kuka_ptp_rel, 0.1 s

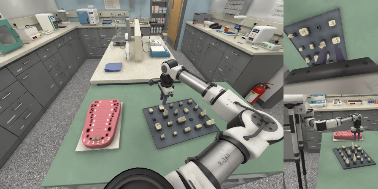R joints 70 96 -85 101 98 -93 -69, 719 -167 135, -1 1 -100, 99 17 0, 26. Torso joints 670. Base. Head -3 42. Camera 253 -5 609, 74 -5 -67, -6 -100 0

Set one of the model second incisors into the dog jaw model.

PTP_REL {A1 -0.44, A2 -1.01, A3 -0.28, A4 -4.22, A5 -1.22, A6 0.19, A7 -4.42}
